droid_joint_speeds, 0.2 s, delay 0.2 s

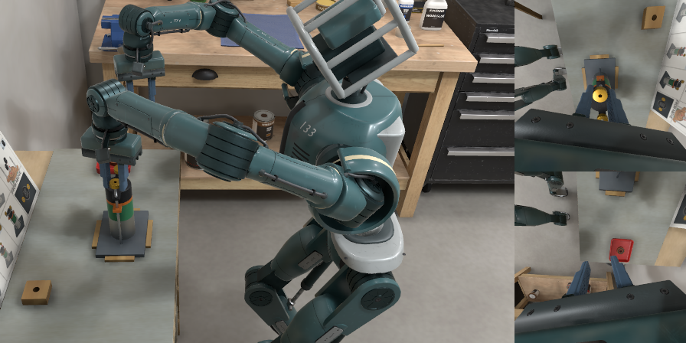R joints 111 35 -90 85 -73 104 -56, 491 -177 247, -1 0 -100, 96 29 -1, 38. L joints 124 16 -121 74 -54 82 121, 528 94 208, 1 0 -100, 96 -27 1, 25. Torso joints 368. Base. Camera 356 1043 988, -11 -78 -61, -99 8 7

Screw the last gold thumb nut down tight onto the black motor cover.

[0.02, 0.01, -0.06, -0.02, 0.05, -0.04, -2.10, 0.65, -0.01, 0.00, 0.00, 0.00, 0.00, -0.01, 0.00, 0.81, 0.004, 0.000, 0.000, 0.00]
